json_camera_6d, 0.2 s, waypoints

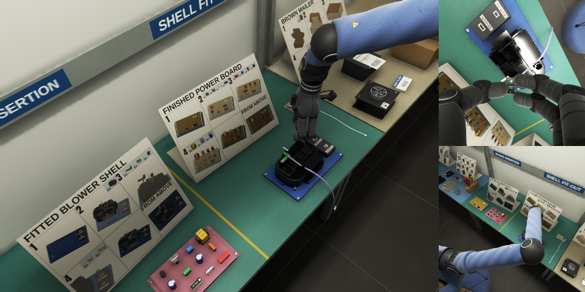R 259 -45 1081, 0 68 73, 6 73 -68, 8, tips 0 -18 159, 15 13 161, -15 13 161. Base. Camera 1804, -7 -63 -78
{"arm": {"position": [0.259, -0.045, 1.081], "rotation": [0.998, -0.043, 0.043, 0.061, 0.733, -0.677], "gripper": 0.008, "thumb": [0.000, -0.018, 0.159], "index": [0.015, 0.013, 0.161], "middle": [-0.015, 0.013, 0.161]}, "base": [0.000, 0.000, 0.000]}

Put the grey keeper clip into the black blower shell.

{"arm": {"position": [0.268, -0.026, 1.092], "rotation": [0.945, -0.269, 0.187, 0.325, 0.697, -0.639], "gripper": 0.000, "thumb": [0.000, -0.001, 0.148], "index": [0.015, 0.000, 0.154], "middle": [-0.015, 0.001, 0.154]}, "base": [0.000, 0.000, 0.000]}
